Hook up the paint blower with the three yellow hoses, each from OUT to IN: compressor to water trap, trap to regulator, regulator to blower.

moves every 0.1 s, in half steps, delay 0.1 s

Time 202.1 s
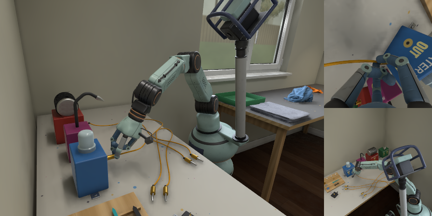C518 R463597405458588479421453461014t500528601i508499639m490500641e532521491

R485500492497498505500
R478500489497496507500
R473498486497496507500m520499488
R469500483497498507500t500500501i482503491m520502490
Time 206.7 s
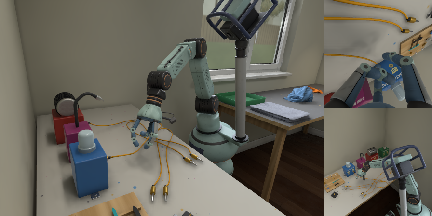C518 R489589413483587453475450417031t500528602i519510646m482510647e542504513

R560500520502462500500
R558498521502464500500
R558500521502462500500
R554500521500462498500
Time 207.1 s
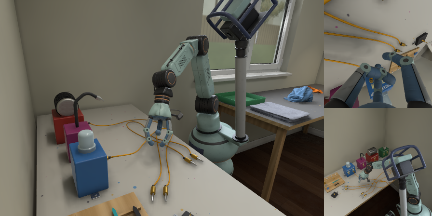C518 R502589418496587451499451413031t500528602i519510646m482510647e545501519

R550502522499462496500
R546504521500462498500
R546506519500462498500
R544506519499462496500
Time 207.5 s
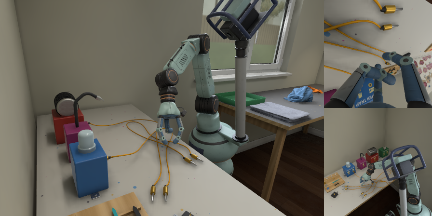C518 R514589423512587451523450417031t500528602i518510646m482510647e547500522

R542506519497462496500
R542506519497462496500
R542506519497464496500
R539508518498468498500
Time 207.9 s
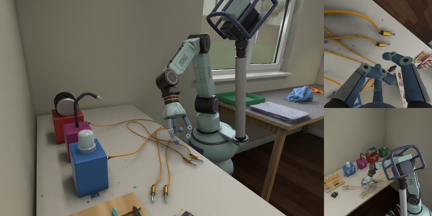C518 R524590428527585455544448427031t500528602i518510646m482510647e547500522

R535506516498470498500
R526504512498478498500
R518504509498484498500
hold
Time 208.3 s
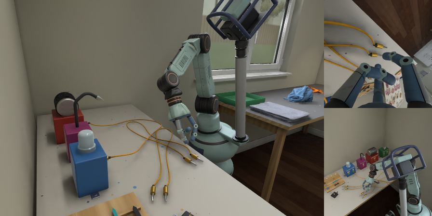C518 R530591431536584460557446438031t500528602i518510646m482510647e547499523

R502500502
R500500500
hold
R500504500
R504520497
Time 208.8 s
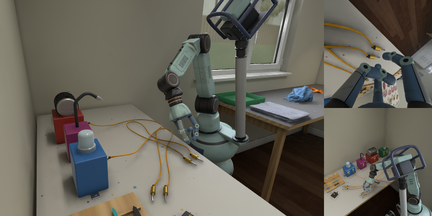C518 R531592432537584460558445440031t500528602i518510646m482510647e547499523

R507538493
R507554491
R507560493
R504550497
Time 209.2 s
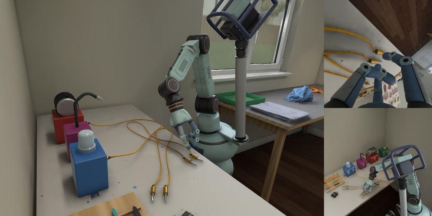C518 R533601430537584460558445440031t500528602i518510646m482510647e545502518

R502534500
R500516500
hold
R500500500502500500500
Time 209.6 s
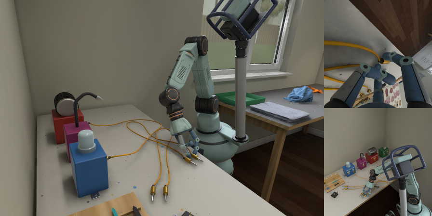C518 R533607430537584460558445440031t500528602i518510646m482510647e543503516

Ri499501500
hold
Ri491495500m508495500
Ri481488489m520489489
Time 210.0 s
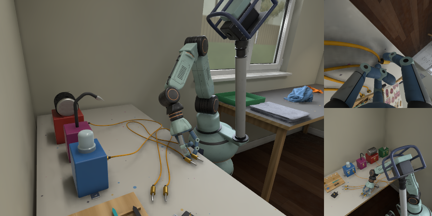C518 R533607430537584461558446439030t500528602i517510647m482510647e543503515

Ri481488488m520489488
Ri481488487m516490489
Ri480492486
Ri479496486
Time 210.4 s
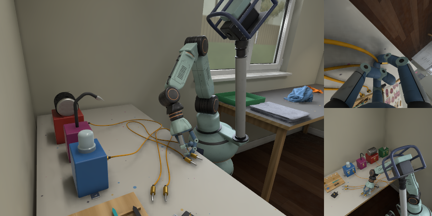C518 R533607430538584461558446439015t500528602i508500642m490501642e543503516

Rm514497493
hold
Ri481498487
hold
hold
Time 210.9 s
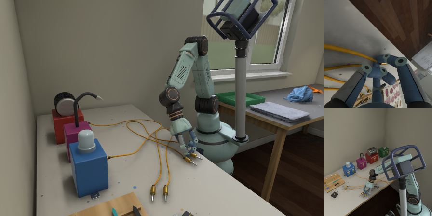C518 R533607430537584461558446439015t500528602i508500641m489501642e543503516

R498482500500502500500
R495458497500504500500
R490434491500512500500
R484424486502522500500
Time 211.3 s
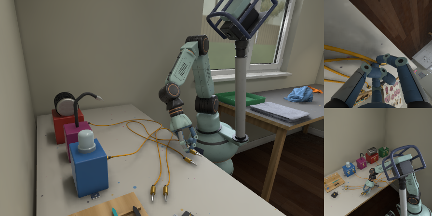C518 R532598429536584459555446437015t500528602i507500640m488500643e546501519

R477438484502530502500
R474460478502536502500
R470478477502538502500
R468490477502538502500
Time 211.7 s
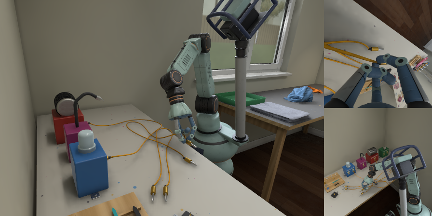C518 R526589424523585454538448423015t500528603i507500640m488500643e548499523

R470498477500538502500
R470500477500538502500
R468502477500538502500
R464504476500538502500
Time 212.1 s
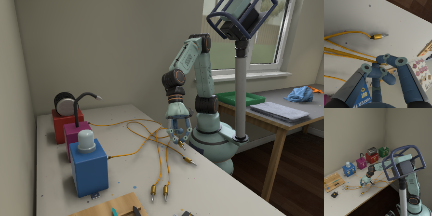C518 R519589419508586450515449415015t500528602i507500640m488500643e548499522

R461502474500536502500
R459498474500538502500
R457494473498538502500
R453490471498538500500
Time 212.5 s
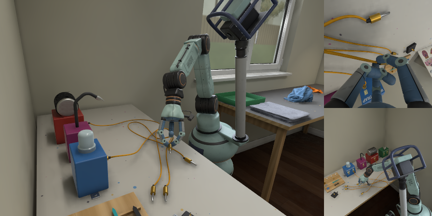C518 R509588413493586450492449414015t500528602i507500640m488500643e546501518

R449486472498538498500
R449486472496538499500
R449488472496538501500
R451490472496538501500
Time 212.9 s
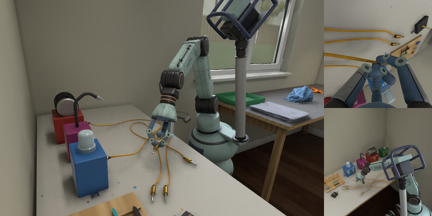C518 R498585407480585452468448421015t500528602i507500640m488500643e544504511

R455494473498538500500
R457496473498538502500
R459496472498538502500
R462496476496538503500
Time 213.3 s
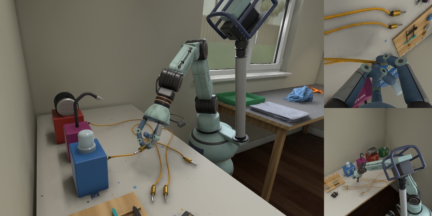C518 R488584401466585459447447434015t500528602i507500640m488500643e542508503

R464498478496538503500
R468500477497538505500
R472500478497534505500
R477498482497530505500
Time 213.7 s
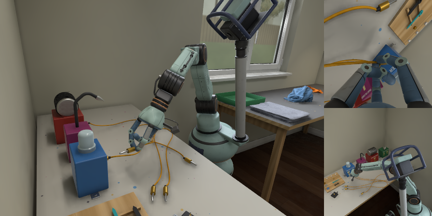C518 R481584396454583468433444452015t500528603i507500640m488500643e540514495

R482498489498522502500
R489500492498516502500
hold
hold
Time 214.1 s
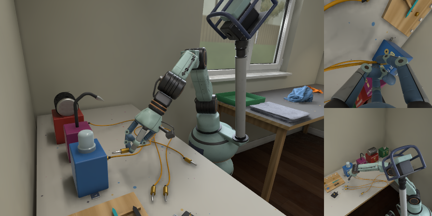C518 R478584394449582473428442461015t500528602i507500640m488500643e540517491

hold
R498516500501502496500
R496534499505504491500
R493550497506504489500
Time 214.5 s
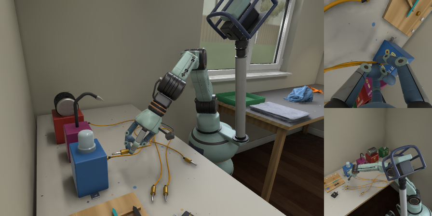C518 R477587394451584475426445461015t500528602i507500640m488500643e539519489

R491554497504504489500
R485544494503502491500
R480524489
R480512491
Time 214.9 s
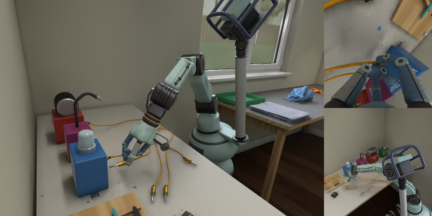C518 R475596392456587478422450461015t500528602i507500640m488500643e535524484

R485502492
R489498494
R491500493
Rm516500493
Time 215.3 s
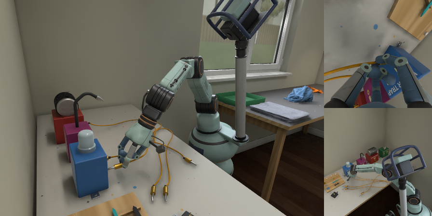C518 R472597391456587478422451461016t500528602i506498639m487497642e534526483

R493500497i484501490
Ri485502491m516502494
Rm516503494
R496502499
Rt500500499i485503492
